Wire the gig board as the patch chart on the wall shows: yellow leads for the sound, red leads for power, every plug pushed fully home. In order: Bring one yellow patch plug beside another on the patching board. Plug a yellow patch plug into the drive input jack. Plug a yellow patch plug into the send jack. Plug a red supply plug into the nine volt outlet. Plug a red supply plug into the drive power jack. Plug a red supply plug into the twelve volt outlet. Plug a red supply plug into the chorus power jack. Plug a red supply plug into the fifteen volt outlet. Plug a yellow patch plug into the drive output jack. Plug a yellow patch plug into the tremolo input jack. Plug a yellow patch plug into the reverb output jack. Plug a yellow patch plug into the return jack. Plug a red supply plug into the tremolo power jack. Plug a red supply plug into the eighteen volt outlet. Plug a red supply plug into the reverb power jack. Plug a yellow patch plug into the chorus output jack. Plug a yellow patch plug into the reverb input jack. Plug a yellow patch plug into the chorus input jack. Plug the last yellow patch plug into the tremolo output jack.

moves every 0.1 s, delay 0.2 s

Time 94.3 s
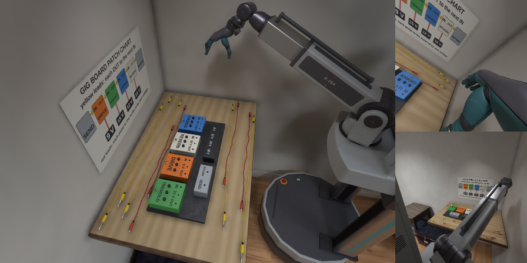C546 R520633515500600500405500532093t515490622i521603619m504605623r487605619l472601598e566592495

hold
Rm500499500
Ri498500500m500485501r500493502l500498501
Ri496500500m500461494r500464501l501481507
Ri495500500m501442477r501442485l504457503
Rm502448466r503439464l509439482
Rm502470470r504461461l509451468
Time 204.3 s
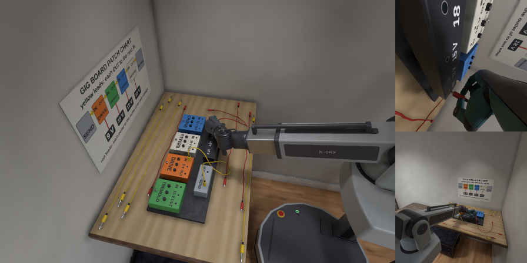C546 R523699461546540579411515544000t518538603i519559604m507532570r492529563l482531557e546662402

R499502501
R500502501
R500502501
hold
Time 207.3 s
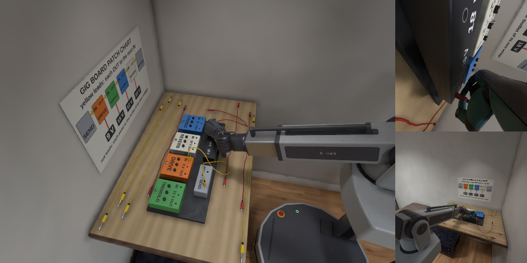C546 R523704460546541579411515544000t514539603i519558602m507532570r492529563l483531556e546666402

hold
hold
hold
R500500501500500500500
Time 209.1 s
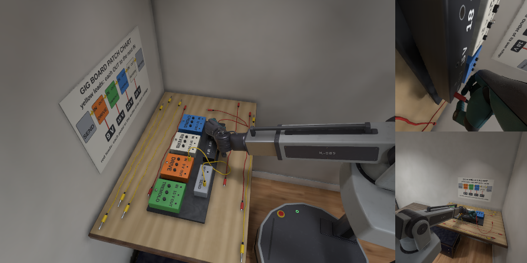C546 R523703461546541579411515544003t516531604i518565604m507532572r493529565l482531559e546665402

Rm500501506r499502506l500501502
Rl500501502
Rl500501503
Rm499501503r500501502l500500504
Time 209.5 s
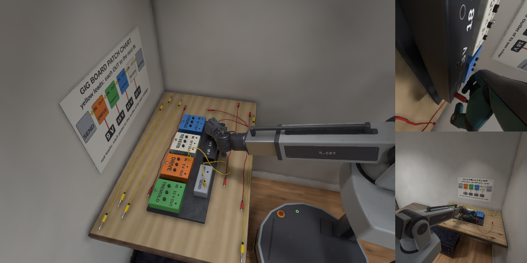C546 R523703461546541579411515544007t517528604i518567605m507534581r492530575l482532566e546665402

Rm499501502r500500502l501500504
hold
R498499498m500502502
R495496491500498500500
R493491484499497503500
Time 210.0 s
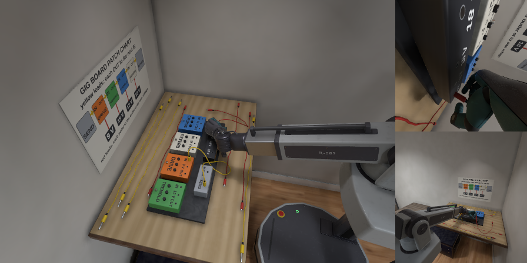C546 R523703460546541579411515544008t517528604i518567605m506535586r491531579l482532571e546665402

R494482481497498508500
R496477484496500512500r500500499
R499479491495502512500
R502484498496503510500
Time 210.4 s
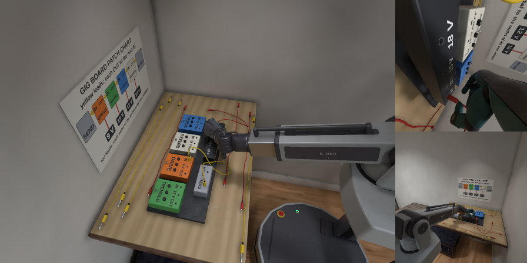C546 R520696453539548579409507541008t517528604i518567605m506536587r491531579l482532571e548658396

R503485501496503509500
R504486502496503509500
R505487504496503509500
R506488506497504508500
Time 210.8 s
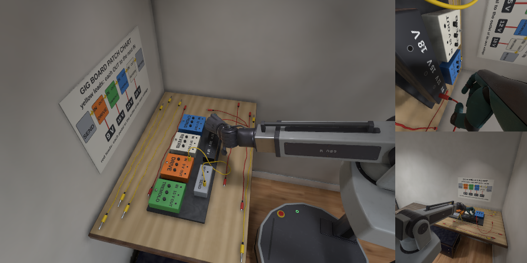C546 R521690452535558574411497545008t517528604i518567605m506536587r492531579l482532571e552651397

R505487507497504508500
R505488508496505509500
R505490509496505509500
R505490511497505508500
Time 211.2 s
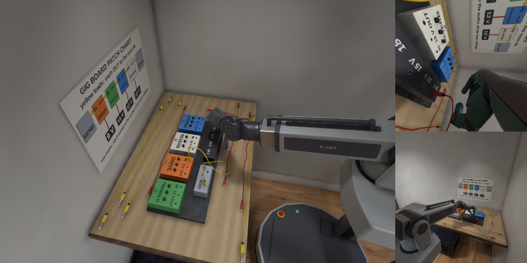C546 R524685454532566568415489551008t517528604i518567605m506536587r492531579l482532571e555646399

R505491511497505508500
R505492512497505508500
R504493513497505508500
R504494514496505508500
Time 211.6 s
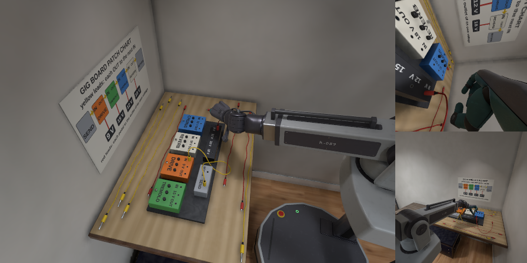C546 R526681459528573562420481558008t517528604i518567605m506536587r492531579l482532571e558642403

R503495514496505508500
R503495515497505508500
R502497516497505508500
R502498516496506508500
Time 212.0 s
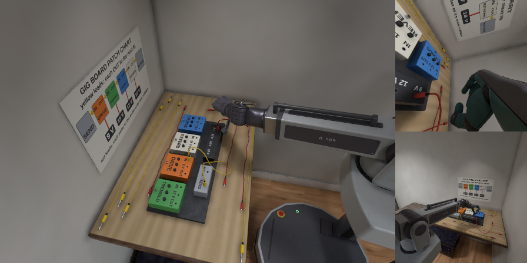C546 R527679464523579556428476564008t517528604i518567605m506536587r492531579l482532571e559639409

R502499516496506507500
R501500516496506507500
R500501517496505508500
R500502517496505508500
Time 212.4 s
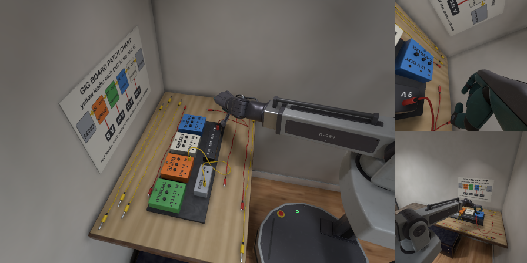C546 R528679471519585549436472572008t517528604i518567605m506536587r492531579l482532571e560638415

R501503517496506508500
R500503517496506508500
R499504517496506507500
R498506516496506507500
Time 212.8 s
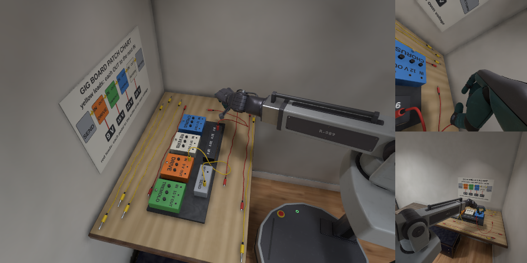C546 R528680477512590542446470579008t517528604i518567605m506536587r492531579l482532571e560638422

R499507516496505507500
R499507516496505508500
R498508516495506508500
R498509516495506508500
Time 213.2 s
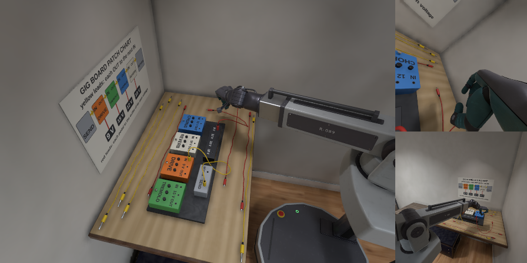C546 R527683484505593536456470585008t517528604i518567605m506536587r492531579l482532571e559639429

R497510516495506508500
R498510515496505507500
R497511514496505507500
R497511514495506508500
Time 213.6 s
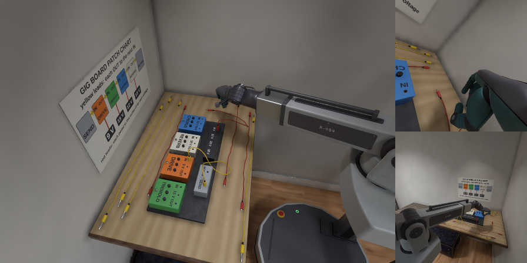C546 R526687490498596529467472590008t517528604i518567605m506536587r492531579l482532571e558641436

R497511514495506508500
R497512514495506507500
R497513513495506507500
R497513513495506507500
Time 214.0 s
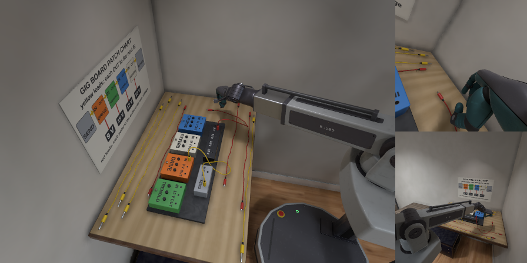C546 R524692496489597522478476594008t517528604i518567605m506536587r492531579l482532571e557645443

R497513512495505508500
R496513512495505508500
R496514512495506507500
R497515511495506507500
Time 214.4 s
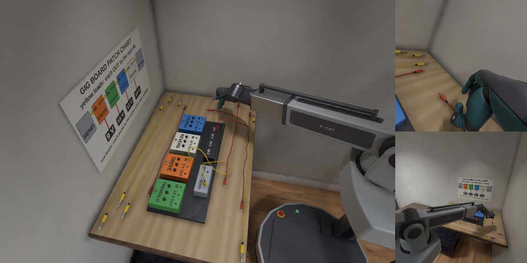C546 R523697500480597516488481598008t517528604i518567605m506536587r492531579l482532571e557649449

R497515511495506507500
R497515511495506507500
R497515510495506507500
R497515509495506508500
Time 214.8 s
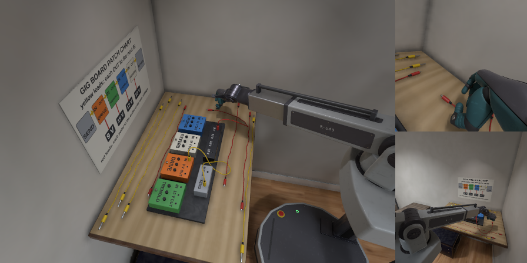C546 R521704505471595511498488599008t517528604i518567605m506536587r492531579l482532571e556654455

R497516509495506508500
R497518510495506506500
R496521510496505504500
R496522509496503502500
